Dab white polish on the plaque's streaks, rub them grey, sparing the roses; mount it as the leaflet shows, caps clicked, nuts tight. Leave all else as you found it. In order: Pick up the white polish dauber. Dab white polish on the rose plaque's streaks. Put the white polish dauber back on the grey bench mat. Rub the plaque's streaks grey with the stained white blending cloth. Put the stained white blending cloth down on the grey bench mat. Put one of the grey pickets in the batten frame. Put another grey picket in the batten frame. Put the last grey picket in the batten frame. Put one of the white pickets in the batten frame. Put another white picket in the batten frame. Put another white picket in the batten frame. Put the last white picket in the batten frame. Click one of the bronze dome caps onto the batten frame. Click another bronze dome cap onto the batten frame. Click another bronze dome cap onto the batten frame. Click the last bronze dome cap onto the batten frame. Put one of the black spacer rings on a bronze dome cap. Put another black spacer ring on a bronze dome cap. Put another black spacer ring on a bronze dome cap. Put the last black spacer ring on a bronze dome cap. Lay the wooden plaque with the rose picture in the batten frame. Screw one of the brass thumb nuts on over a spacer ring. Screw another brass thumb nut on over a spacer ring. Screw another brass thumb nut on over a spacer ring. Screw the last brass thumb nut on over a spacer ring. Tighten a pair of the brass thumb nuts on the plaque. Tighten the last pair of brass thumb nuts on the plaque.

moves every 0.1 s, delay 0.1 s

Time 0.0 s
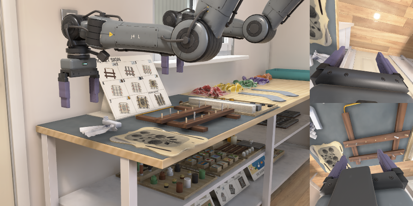C511 R518538615500600500562500578094e591494562 L446549499500600500438500422094e524503454

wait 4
Re496497500
hold
Re495496502
hold
R502500498e497499500
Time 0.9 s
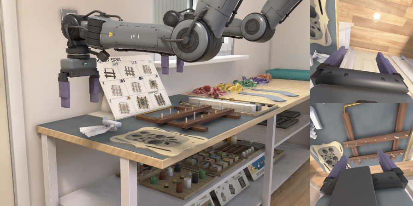C511 R518538615500600500562500578094e589493563 L446549499500600500438500422094e524503454

R507500495e501503495
R513500490
R519501484
R522501481
R523500481
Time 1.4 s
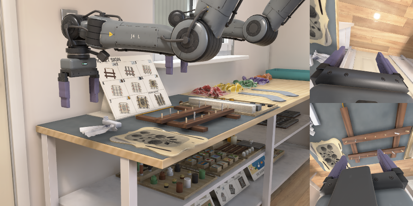C511 R524538611500600500562500578094e592496557 L446549500500600500438500422094e524503454

R517500486
R508500494
R502500499
hold
hold
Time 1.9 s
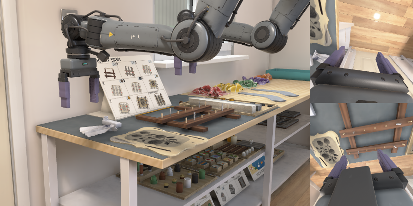C511 R531538605500600500562500578094e595501549 L446549500500600500438500422094e524503454

hold
hold
B504499502
B513496506
B526493512
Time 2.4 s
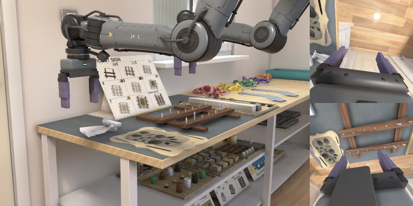C511 R530539605500600500562500579094e595501549 L445550499500600500438500421094e523503454

B539490517
B549488522
B556487525
B559486526
B558486526
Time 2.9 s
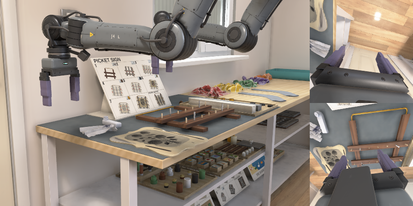C511 R504538620500600500556500583094e576501567 L428549507500600500444500417094e511503467

B555487525
B549488523
B540490518
B528493513
B516496507
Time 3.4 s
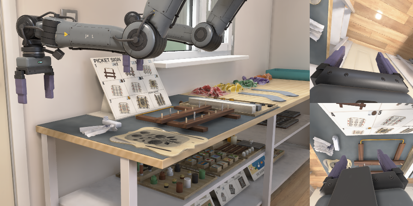C511 R474538633500600500548500588094e549501587 L408549514500600500452500412094e494503481

hold
hold
hold
hold
hold
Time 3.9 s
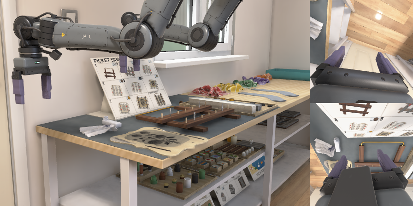C511 R472538633500600500548500588094e545501589 L407549514500600500452500412094e491503483

hold
R500500500
hold
hold
hold
R498501493500500500460 L506503500500504500500
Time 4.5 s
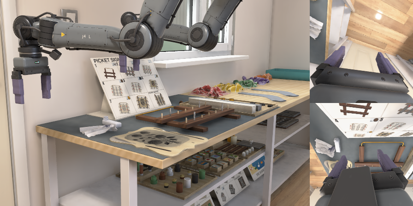C511 R472538633500600500548500588094e545501589 L407549515500600500452500412094e491503483

R495502485500501500460 L514506501500510500500
R491503475500504500460 L524511501500517500500
R488504466500507500500 L532515501500523500500
R484507455500510500500 L540517502500528500500
R481510448500512500460 L545516503500532500500
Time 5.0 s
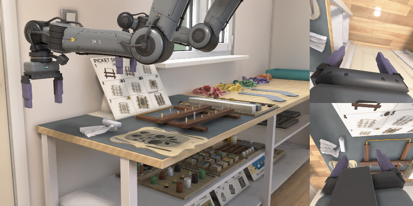C511 R468539623500600500553500585080e546502586 L416554515500600500432500426094e500507481

R480515446500513500500 L548511503500534500500
R481519450499512500500 L548505503500535499500
R487525463499509500500 L548498503500535499500
R491529477500506501500 L548490503500534500500
R496525490500503501500 L546482503500533500500
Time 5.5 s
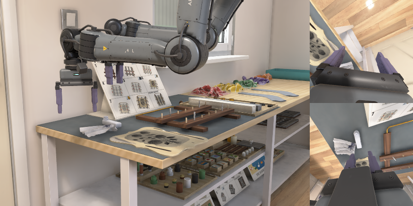C511 R459549596501600500570500571040e546502582 L442558517500600500402500483094e523512477

R499518497 L542476503500531499500
R499509500 L539471503500528499500
L537469502500527499500e529496503
L534471501500524499500e523496498
L529475502500521499500e517497494
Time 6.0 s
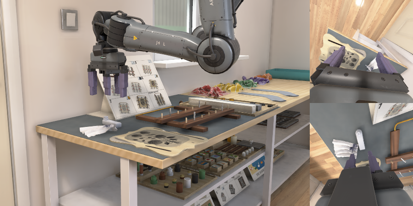C511 R458557594500600500572500569040e547502583 L466544518499600500408499540094e542511477

L521481502500516500500e508499489
L513488501499510500500e498501482
L507495500e495501486
L502499500500501499500e497500495
hold
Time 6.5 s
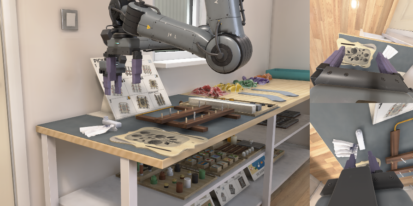C511 R458557593500600500572500570040e547502583 L476535519499600500422500562094e546510471

hold
hold
R500505500e499505501 L500505500e500505500
R500513500e499513501 L500513500e500514500
R500520500e500519500 L500521500e500520500
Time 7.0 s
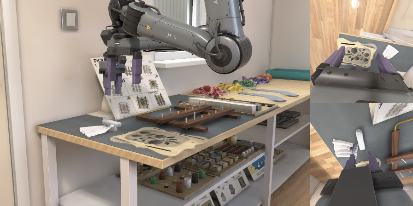C511 R458558594500600500572500570040e546503584 L476536519500600500422500562094e546511471

R500524500e500521501 L500524500e501521499
R500525500e500520501 L500524500e501520498
R500522500e500520501 L500521500e500520499
R500515500e500520499 L500515500e500520502
R500506500e500513498 Le499513502
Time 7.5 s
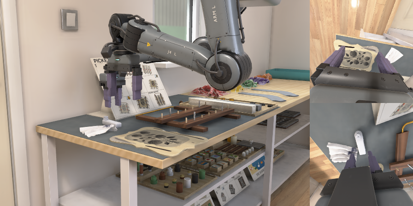C511 R458571594500600500572500570040e546514584 L476549519500600500422500562094e546522470

L500501500
hold
hold
hold
R500508500
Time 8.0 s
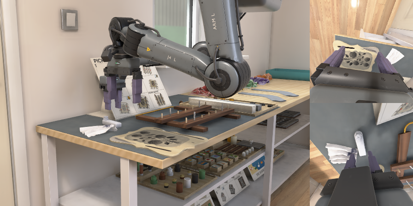C511 R458572593500600500572500570040e546517583 L476550519500600500422500562094e546525470

R500516500
R501526500500499500500
R501531500500498500500
R501528499
R500519499
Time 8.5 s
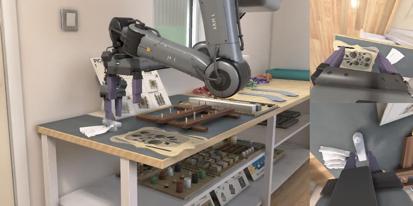C511 R458583593500600500571500571040e546517586 L476550519500600500422500562094e546525470

R499510500
R499505501
hold
hold
R501500499500500500475
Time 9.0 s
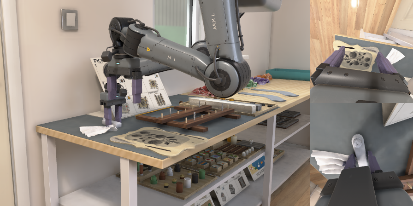C511 R458588594500600500571500571040e545516587 L476550519500600500422500562094e546525470

hold
R500500500
hold
hold
hold
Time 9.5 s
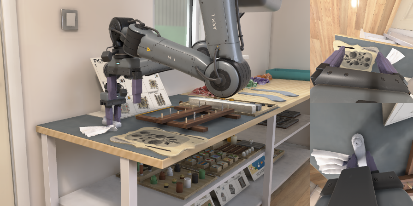C511 R458588593500600500571500571029e545516587 L476550519500600500422500562094e546525470

hold
hold
hold
Re496497507
Re493495512
Re492494513
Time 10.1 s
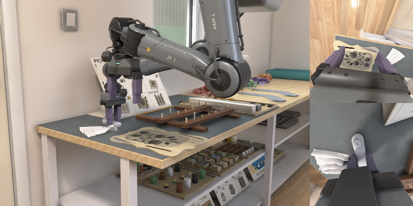C511 R458588593500600500571500571029e545516589 L476550519500600500422500562094e546525470

Re491492512
Re490491513
Re489490513
Re489489514
Re488487514
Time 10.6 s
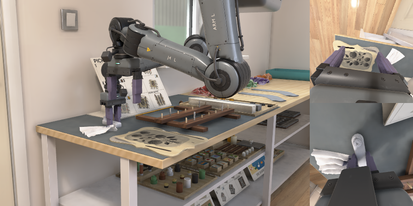C511 R458588593500600500571500571029e540511596 L476550519500600500422500562094e546525471

Re488487514
Re488486513
Re488486512
Re488485511
Re488485511
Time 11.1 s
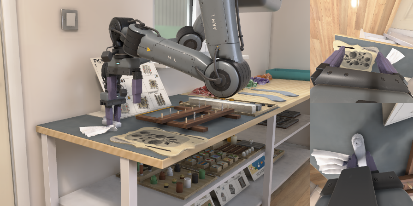C511 R458588593500600500571500571029e534504603 L476550519500600500422500562094e546525470

Re489485510
R500497500e491487508 L498500501501501501461
R500490500e496493507 L495501505505502505500
R502482498498499502500e507502511 L490502509509504509500
R508474493494497507500e525510523 L485503513513506514500
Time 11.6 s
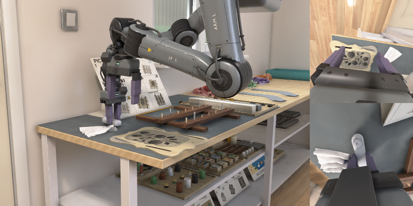C511 R458585593500600500571501571029e529498608 L474551520495600505423493564094e547525470

R515472489490496512500e542516531 L481504517517507518500
R523478485486494516500 L480504519518508520500
R526484481483493520500 L480502519517508521500
R529485478481493523500 L479501519518509523500e497494453
R533481474478492526500 L478501521520510526500e495491449
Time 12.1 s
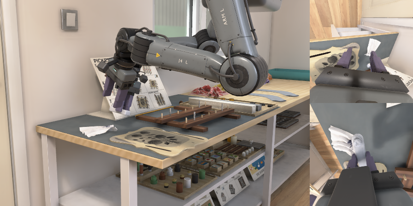C511 R469573586473593475558536573029e554507623 L463552530465586537443449565055e553522459

R538477472475492528500 L483501523522512526500e495490457
R541474473472493527500 L493499523524517523500e491491466
R542472474469493523500 L506497521524523516500e481493469
R542471474467492519500 L520497517522529507500e468494469
R541472475468492516500 L530496514519533500500
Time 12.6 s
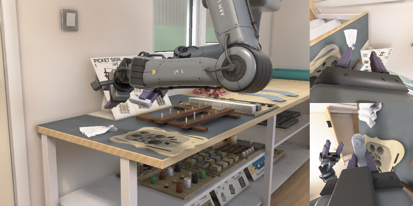C511 R491560570446549432521586546029e598511627 L460552542459546579488411545055e547518438

R540474478469492513500 L537496510517534497500
R534478483473492510500 L541496508517534495500
R524485489481494507500 L542496509517535494500
R514491494489496504500 L541495511516533495500
L540495515515530496500e455506525
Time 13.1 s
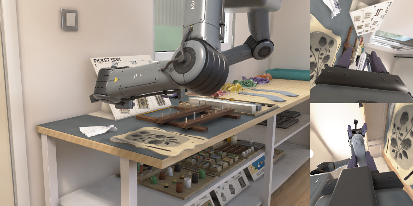C511 R509548561452503413501600502029e610510624 L481549548519516597502401516055e522517430

L537496519511524496500
R500500501 L529497524507515498500
L522499526503508499500
L519500526
L515500524
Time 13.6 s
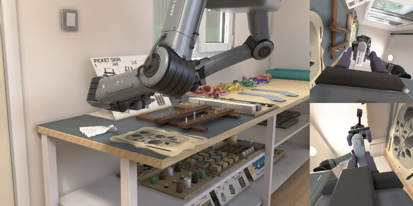C511 R509548560453501412500600501029e610510624 L498548560548500588500400500055e507520443

L511501519
L507501513
L502500506
hold
hold
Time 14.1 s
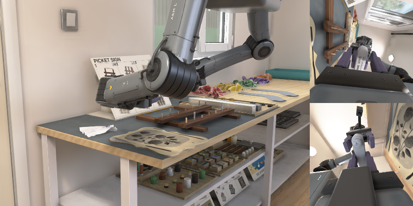C511 R509548561453501412500600501029e610510624 L502548568548500588500400500055e509522449

L500500500
L501500500501500500460
hold
L500500500500500500500
hold
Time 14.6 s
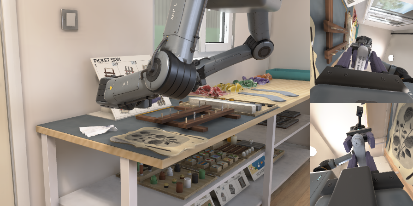C511 R510548560453501412500600501029e610510624 L502548568548500588500400500055e509522449

hold
hold
hold
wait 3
R500499500499500501522
hold
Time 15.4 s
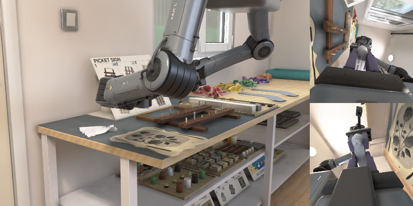C511 R509548561452501412501600501029e610510624 L502548568548500588500400500028e509522449

hold
hold
hold
R500501500500500500500
hold
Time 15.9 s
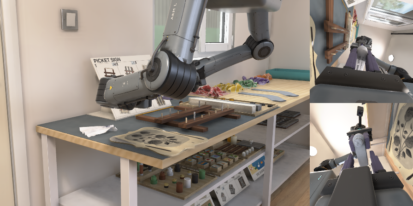C511 R509548560452500412500600500051e610510624 L502548568548500588500400500028e509522449

R500500500
hold
hold
R503500505
R507500512
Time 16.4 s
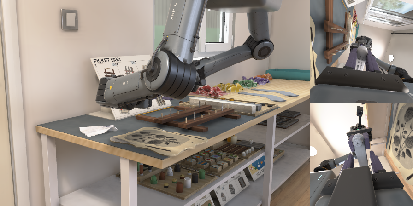C511 R510548561453500412500600500051e610510624 L502548568548500588500400500028e509522449

R512500521
R515500527 L501500501499500500500
R519500534 L502503505497500502500
R521500539 L504506510493500504500
R522500541 L506510513485500508500e502501504
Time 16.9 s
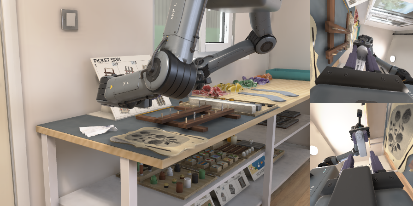C511 R518548575452500412500600500051e614504630 L503549569548504588502400504028e509523449

R522500541 L506513513477500513500e498501505
R520500536 L505517512471500516500e490500510
R516500530 L505519512468500517500e483499520
R511500522 L504520510467500518500e478499532
R507500515 L502522507466500519500e475497544
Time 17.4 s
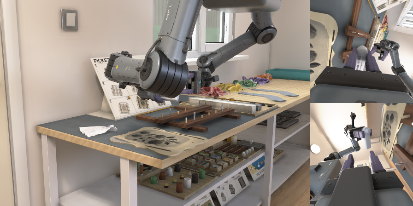C511 R528548595452500412500600500051e617493639 L506558576540556572527417550028e505523455

R504500507 L501523504466500519500e470492556
L500522502467500518500e461482564
L498518499473500515500e462476561
L497513498479500512500e464470554
L500512497481501510500e460458555
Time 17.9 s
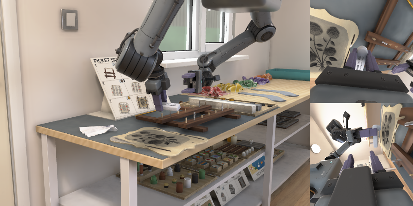C511 R530548598452500412500600500051e617492640 L506569578515595529545468583028e488516484

L498515497482500509500e467453556
L496521496483499509500e487463551
L497523496487500507500e501477538
L499519498493500503500e501487520
L500512499e499493507
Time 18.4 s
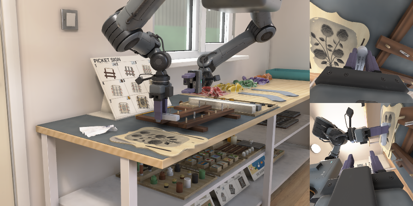C511 R530548598453500412500600500051e617492640 L505579576500600500548500588028e476497510

L500506499e498497501
hold
hold
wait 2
L499503501
L499505501501501500500e497496502
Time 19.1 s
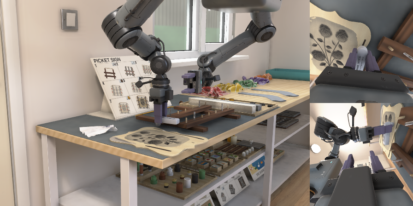C511 R530548597452500412500600500051e617492640 L505581576500600500548500588028e476495512

L500505501e496494503
L500504500500500500500e498496502
L500505500
L500506500
L500506500
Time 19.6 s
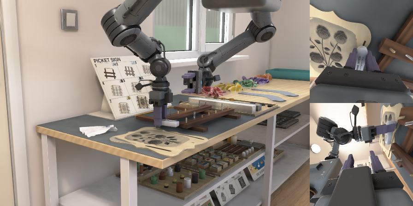C511 R530548597453500412500600500051e617492640 L505584577500600500548500588028e475494513

L500505500
L500505500
L500505500
L500500500
hold
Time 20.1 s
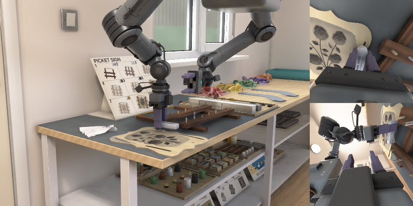C511 R530548597453500412500600500051e617492640 L505586577500600500548500588028e476494513

hold
hold
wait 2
L501503500
L501504500
L501499499
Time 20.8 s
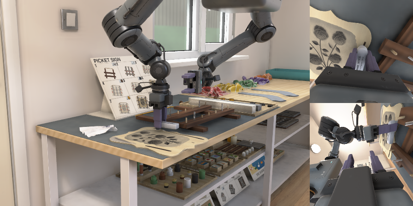C511 R530548597453500412500600500051e617492640 L505586577500600500548500588028e476494513

L501494499
L502490498
L504488496e494492501
L512489490e491488502
L519492484e490487502
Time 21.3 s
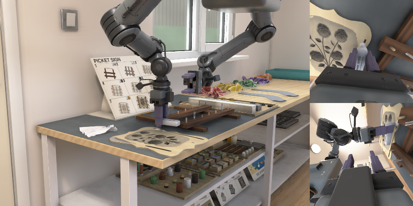C511 R530548597452500412500600500051e617492640 L506582576500600500548500588028e474493513

L522499480e492489503
L521506481e496491505
L514510487e499494504
L507511494e501498503
L502511498e502501501
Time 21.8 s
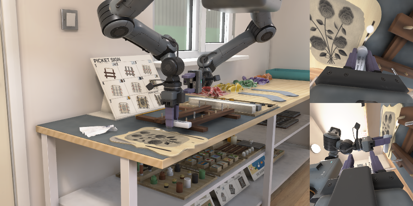C511 R530548597453500412500600500051e617492640 L516583567500600500548500588028e471487515

L501511500
L500507500
L500504500
L500500500
L500494500
